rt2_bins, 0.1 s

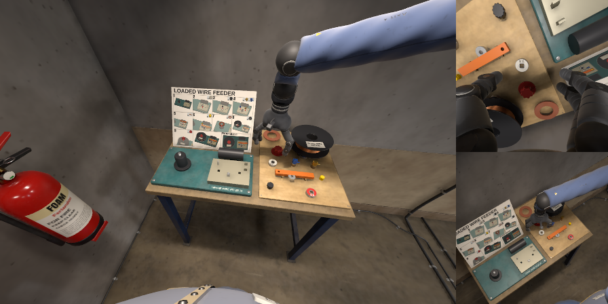R 708 -99 107, 0 0 -100, 50 87 0, 110, tips 0 -70 177, 15 63 178, -15 62 178. Camera 137 7 614, 70 11 -71, 15 -99 0

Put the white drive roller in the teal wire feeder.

0 124 121 115 128 128 121 101 128 130 128 128 126 128 128 126 128
